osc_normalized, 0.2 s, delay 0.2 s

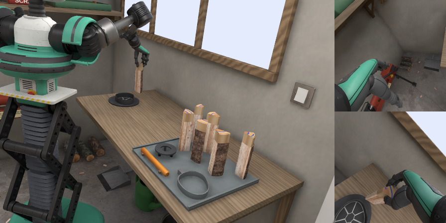R 617 -260 244, 1 -1 -100, 85 -53 1, 26, tips 15 25 124, 24 66 126, 6 67 126, -10 43 56, -22 42 51. L 414 328 292, 0 -1 -100, -99 -11 0, 96, tips 15 12 123, 21 -106 124, 4 -106 125, -13 -107 122, -28 -104 102. Base. Camera -1014 -774 643, 91 17 -38, 23 -97 11

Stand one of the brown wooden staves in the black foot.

[-0.001, -0.002, 0.000, 0.000, 0.000, 0.000, 0.77, 0.000, 0.000, 0.000, 0.000, 0.000, 0.000, 0.000, 0.000, 0.000, 0.000, 0.000, 0.000, 0.000, 0.000, 0.000, -0.001, -0.002, 0.001, 0.000, 0.000, 0.000, -1.00, 0.000, 0.000, 0.000, 0.000, 0.000, 0.000, 0.000, 0.000, 0.000, 0.000, 0.000, 0.000, 0.000, 0.000, 0.000, -0.001, -0.002, 0.000]
